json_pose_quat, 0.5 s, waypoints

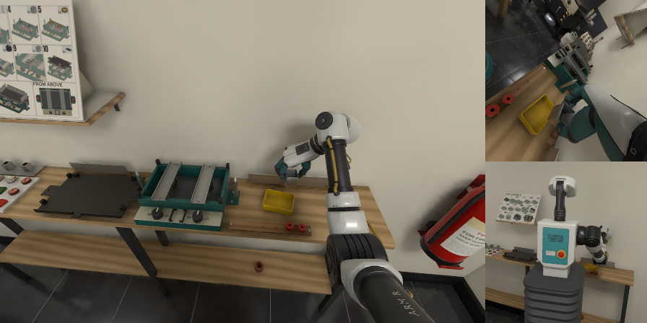R 579 -219 158, 20 -2 -98, 8 100 0, 35, tips 15 22 124, 24 72 125, 6 72 125, -10 43 56, -22 42 51. Base. Head -5 40. Camera 84 -15 662, 75 -6 -65, -9 -100 0
{"arm": {"position": [0.579, -0.219, 0.158], "rotation": [0.102, 0.039, 0.994, -0.005], "gripper": 0.035, "thumb": [0.015, 0.022, 0.124], "index": [0.024, 0.072, 0.125], "middle": [0.006, 0.072, 0.125], "ring": [-0.010, 0.043, 0.056], "little": [-0.022, 0.042, 0.051]}, "base": [0.000, 0.000, 0.000], "head": [-0.087, 0.697]}

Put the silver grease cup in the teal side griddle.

{"arm": {"position": [0.579, -0.217, 0.159], "rotation": [0.102, 0.039, 0.994, -0.006], "gripper": 0.020, "thumb": [0.017, 0.043, 0.119], "index": [0.022, 0.061, 0.123], "middle": [0.006, 0.061, 0.122], "ring": [-0.010, 0.044, 0.056], "little": [-0.022, 0.042, 0.050]}, "base": [0.007, 0.153, -0.065], "head": [-0.089, 0.697]}
